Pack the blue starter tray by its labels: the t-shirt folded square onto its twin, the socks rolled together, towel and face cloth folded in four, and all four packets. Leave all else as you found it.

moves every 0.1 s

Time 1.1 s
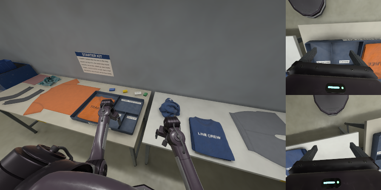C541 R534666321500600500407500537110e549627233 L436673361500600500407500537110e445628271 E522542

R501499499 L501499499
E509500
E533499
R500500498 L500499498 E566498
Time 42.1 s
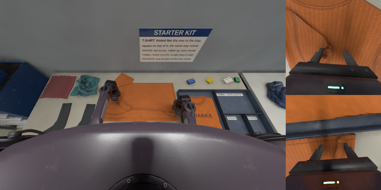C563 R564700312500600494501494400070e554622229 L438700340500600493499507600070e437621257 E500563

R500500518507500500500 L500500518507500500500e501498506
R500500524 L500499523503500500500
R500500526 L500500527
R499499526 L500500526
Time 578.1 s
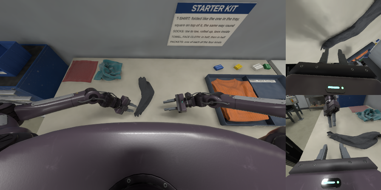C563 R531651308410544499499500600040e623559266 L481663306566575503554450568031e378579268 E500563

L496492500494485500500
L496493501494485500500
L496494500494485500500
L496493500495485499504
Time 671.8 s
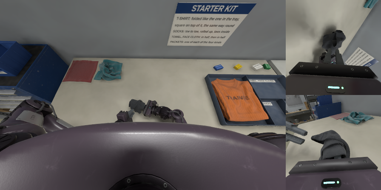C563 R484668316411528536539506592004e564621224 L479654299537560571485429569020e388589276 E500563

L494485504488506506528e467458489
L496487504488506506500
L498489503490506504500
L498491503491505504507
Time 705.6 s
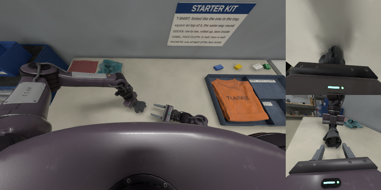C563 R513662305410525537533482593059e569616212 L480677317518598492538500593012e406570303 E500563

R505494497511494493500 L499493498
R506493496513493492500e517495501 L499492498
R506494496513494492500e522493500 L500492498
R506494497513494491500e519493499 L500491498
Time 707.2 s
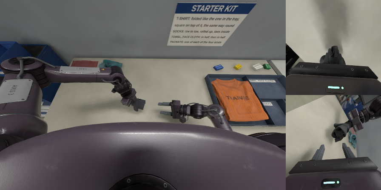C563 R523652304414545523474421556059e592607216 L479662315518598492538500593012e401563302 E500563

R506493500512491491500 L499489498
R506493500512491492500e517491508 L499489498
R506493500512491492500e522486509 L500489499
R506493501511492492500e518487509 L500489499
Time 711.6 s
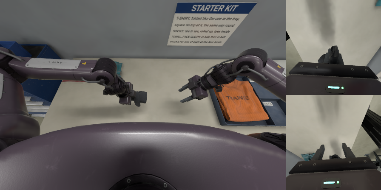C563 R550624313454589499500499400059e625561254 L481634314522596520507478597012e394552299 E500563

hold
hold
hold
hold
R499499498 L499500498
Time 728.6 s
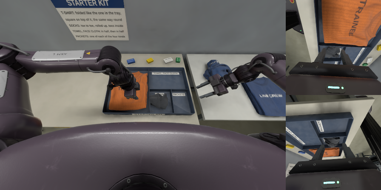C563 R584634324442581498503500400059e626561253 L486629319524596512496489599050e398552302 E500563

L489495499
L496498499
hold
hold
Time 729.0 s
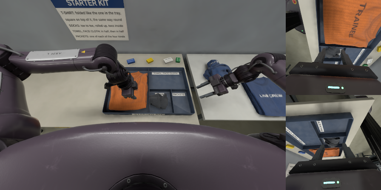C563 R584634324442581498503500400059e625561253 L484628318524596511496490599050e395551300 E500563

R489503499500500500506
R477507499500500500518
R466512499
R460516500500500500530e496511507
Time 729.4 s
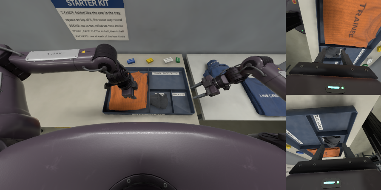C563 R573638324441581498503500400062e625563254 L484628318524596511496490599050e395551300 E500563

R460517500e494515509
R463516500501500498529
R465518499501500492500
R467518500500501486509
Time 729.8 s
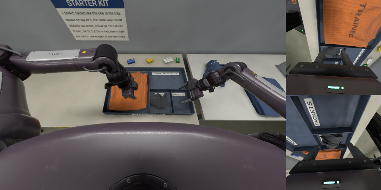C563 R557647325448586498503500400104e622571258 L484629318524596511495490599050e395551300 E500563

R470517501500501484500
R473516501501500484504e483520527
R480512501501499487500e486510525
R487508500501500490500e489504521
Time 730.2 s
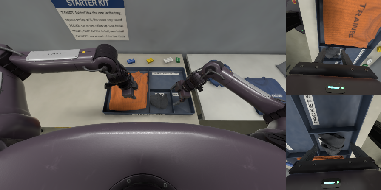C563 R548652325466594499503500400110e616578268 L484629318524596511495490599050e396551300 E500563

R494504499e494501512
R498501498500500498500
hold
hold
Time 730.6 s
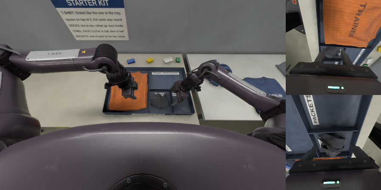C563 R546654325471596499503500400110e614578271 L484628318524596511496490599050e396551300 E500563

R506496499503494503495 L508503502500500500506
R512492500506489506490 L518507504500500500512
R516490500506487508500 L523508504
R516490499506487508491 L522508504500500500518
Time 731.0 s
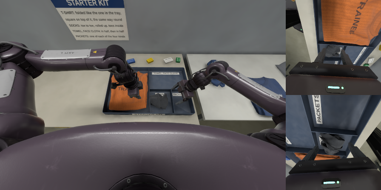C563 R552650325462593501519508402095e618574266 L492631320524597511496490599051e402553304 E500563

R514490499507487507500 L520508504
R512490499507487507495 L519507503500500499517
R511491499506487507500 L517507503
R511492500506487507494 L515507503501500500506e517502507
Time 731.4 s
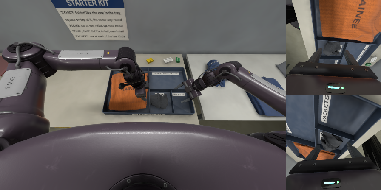C563 R557647326452588501536521409084e622569260 L500635323524596510496490599081e410555308 E500563

R509492499506487507500 L514507503e518500507
R508493499507487507496 L514506503500500500505
R506493499507487507500 L511507502
R505493500507488507500 L508506501
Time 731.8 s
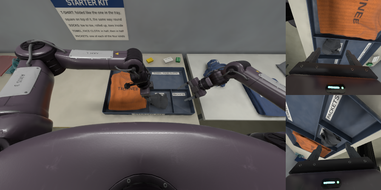C563 R561643326443582499550534421079e623566258 L506638324524597510496490599086e416556311 E500563

R503494499509488506500 L506507501500501500500
R503494499510489505496 L506506501499501501505
R503494498511489504500 L507506501
R503494499511489504500 L506506501499501501500
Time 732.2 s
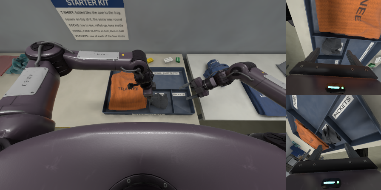C563 R563641326437578501558548434075e624564256 L509640325523597509497491600091e421557312 E500563

R503495499511489505500 L505506501499501502500
R502495500511490505495 L505506501499500502506
R502495500511490505500 L505507500499501501500
R502494500511489504500 L504507501499501501500
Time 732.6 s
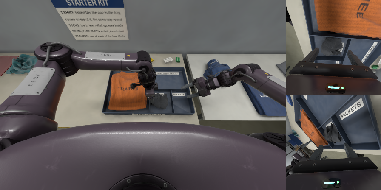C563 R564639326431572503563562454070e625562254 L511644326521598507498493600097e425558313 E500563

R502495500511489504500 L504506501499501501500
R501495500511489505496 L504505500498501501505
R501495500511489505500 L504506500
R501495500511489505500 L503506501499500502500
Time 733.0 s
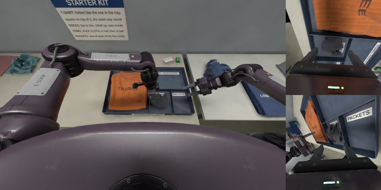C563 R565637327425566502564574479066e625562254 L514647327519598504500496600102e429560313 E500563

R501496501511490505500 L503506500499501502500
R500497501511490504496 L502505500499501501505
R500497500511489504500 L501505499499501501500
R499497500511489505500 L501505499499501501503
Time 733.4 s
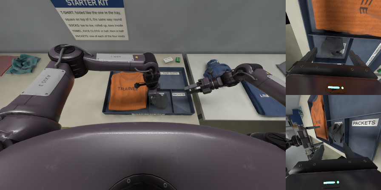C563 R566636328420560500560580502062e624563256 L515650327516599502501498600110e433561313 E500563

R499497500511489505500 L500506500499500501500
R499497500510490504500 L500505500499500501500
R499498500506494502500 L499503499
R499499499502498501497
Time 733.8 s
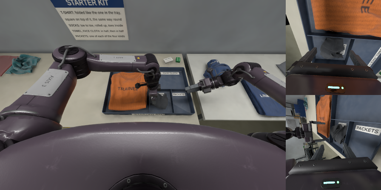C563 R566636328417556497555581518062e623565259 L515652327515599501501499600110e435562313 E500563

hold
hold
hold
hold
hold
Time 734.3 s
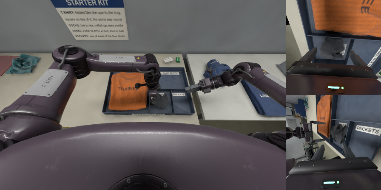C563 R566636328417556497555582519059e623565259 L515652327515599501501499600110e435562313 E500563

hold
R498499499506497501500 L500501499
R498499500512493504497 L500502499
R498499501515492505500 L499503499
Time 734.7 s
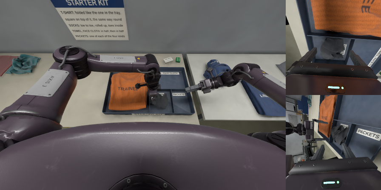C563 R566636329415553498550581531059e623565259 L515653327515599501501499600110e435562313 E500563

R497499501515492505500 L499504499
R496499500514492504500 L500504499
R496499501514493504500 L500503499
R497499501514493505496 L499503499
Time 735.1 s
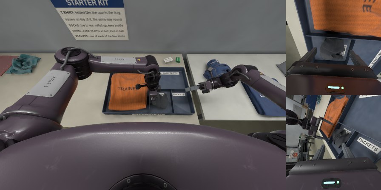C563 R565636330412547499539575554052e622566260 L516654327515599501501499600110e436563313 E500563

R497499500514492505500 L499503499
R496499500514492505500 L500503499
R496499501514493505497 L500503499
R496499500514493504500 L500504499
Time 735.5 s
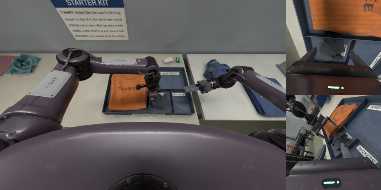C563 R564636330409541498528565570049e621568263 L516656327515599501501499600110e436564313 E500563

R495499500515494504500 L499504499
R495499500516495503500 L499503499
R495500500516496503496 L499503499
R495500500516497503500 L500503499
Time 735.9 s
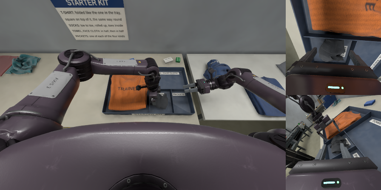C563 R562636331407536500517545587045e621568263 L516658327515599501501499600110e437565313 E500563

R495501500516497503500 L500504499
R495501501516497503500 L500503498
R494502501516497503496 L500503499
R494502500516497503500 L499503499
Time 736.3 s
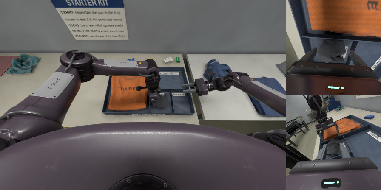C563 R560637332405531504511523597041e621569262 L517660327515599501501499600110e437566312 E500563

R494502500516497503500 L499504499
R493501501516497503500 L500504499
R494502501515498503500 L500503499
R496501500510499502500e498500503
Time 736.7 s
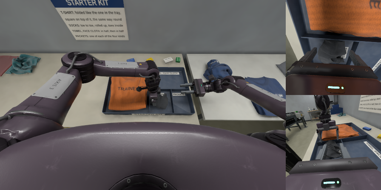C563 R558638333403525506507503600041e620571262 L517662327515599501501499600110e438567312 E500563

L499500499
hold
hold
L499504499
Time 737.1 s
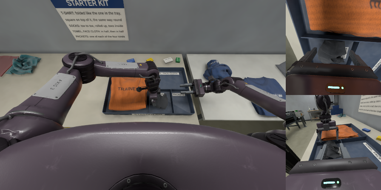C563 R558639333403525507507500600041e620571262 L517663327515599501501499600110e438567312 E500563

L500509499
L501514499
L502518499
L501520499
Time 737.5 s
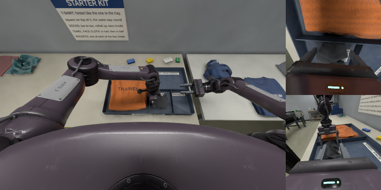C563 R558639333403525507507500600041e620571262 L518670327515599501501499600110e440571311 E500563

L501520499
L501516499
L500510499500500500500
L499505499
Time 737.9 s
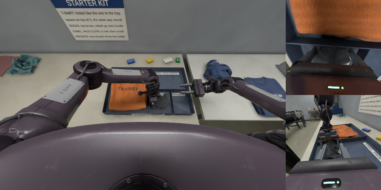C563 R558639333403525507507500600041e620571262 L518676328515599501501499600110e443575310 E500563

hold
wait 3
L499499499500500500488
hold
hold
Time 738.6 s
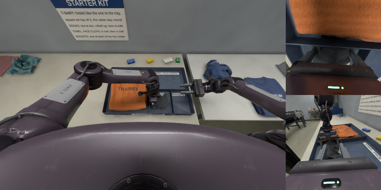C563 R558639333403525507507500600041e620571262 L518677327515599500501499600110e443575309 E500563

hold
hold
hold
L499499499500500500490
hold
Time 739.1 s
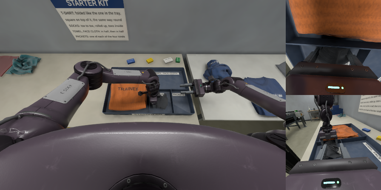C563 R558639333403525507507500600041e620571262 L518677327515599500501499600088e443575309 E500563

hold
hold
L499499499500500500490
hold
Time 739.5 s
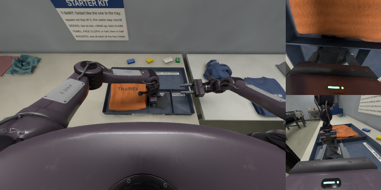C563 R558639333403525507507500600041e620571262 L518676327515599500501499600078e443575309 E500563

L499498499500500500490
L499497499500500500490
L499497499501500500495
L499496499
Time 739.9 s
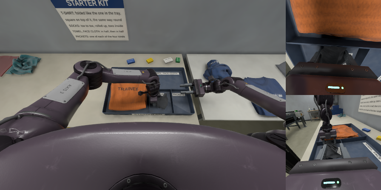C563 R558639333403525507507500600041e620571262 L518676327515599501501499600068e443574310 E500563

L499495499500500500490e503494502
L499495499e503494502
L499495499500500500490
L499495499
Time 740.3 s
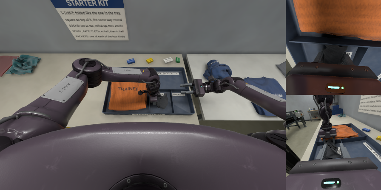C563 R558639333403525507507500600041e620571262 L518674327515599501501499600053e443572310 E500563

L499495499500500500494
L499495499
L499495499
hold
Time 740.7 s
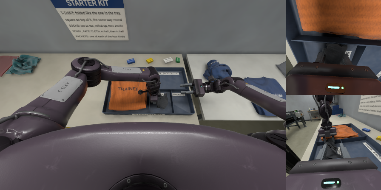C563 R558639333403525507507500600041e620571262 L518672328514599501501499600047e443572311 E500563

hold
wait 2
L499499499500500499496
hold
L499498499500500500496
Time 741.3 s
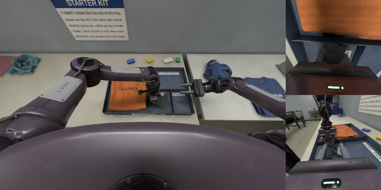C563 R558639333403525507507500600041e620571262 L518672328515599500501499600047e442572311 E500563

L499499499500500500505
L499499499500500500505
L499499498500500500505
L499499499500500500505
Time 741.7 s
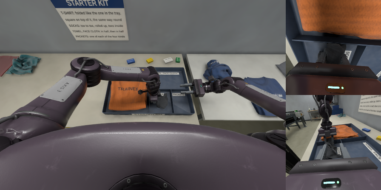C563 R558639333403525507507500600041e620571262 L518672327515599500501499600033e442572311 E500563

L499499499500500500505
L499499499500500500505
L499499499501500500505
L499499499501500500506
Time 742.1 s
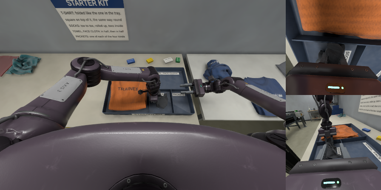C563 R558639333403525507507500600041e620571262 L518672327515599501502499600025e442571311 E500563

hold
hold
L498500499500500500496
hold
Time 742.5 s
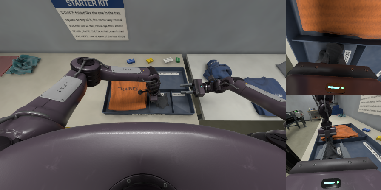C563 R558639333403525507507500600041e620571262 L518672327515599501502499600021e442571311 E500563

L499499499500500500496
hold
L499499499500500500497
hold
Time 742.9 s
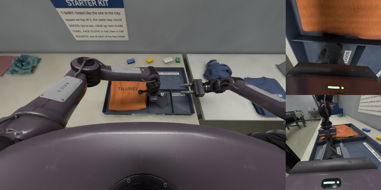C563 R558639333403525507507500600041e620571262 L518672327515599501502499600016e442571311 E500563

L499499499500500500496
hold
L499499499500500499497
hold
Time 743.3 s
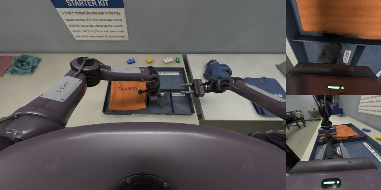C563 R558639333403525507507500600041e620571262 L518672328515599501501499600012e442571311 E500563

hold
hold
L499500499500500500497
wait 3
L500491499
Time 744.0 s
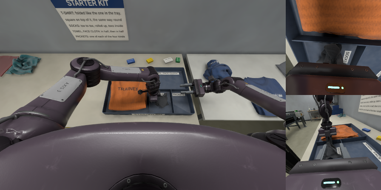C563 R558639333403525507507500600041e620571262 L518672328515599500502499600011e442572311 E500563

L500483499
L500475499
L500470498
L498470499500500499500
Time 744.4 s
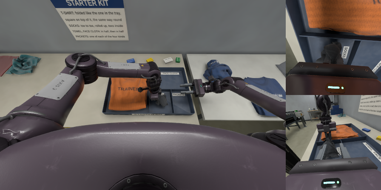C563 R558639333403525507507500600041e620571262 L519662327515599501501499600011e440567312 E500563

L495472499500500497500
L489474498500500495500
L482476498500500494500
L475478498500500493500e463489497
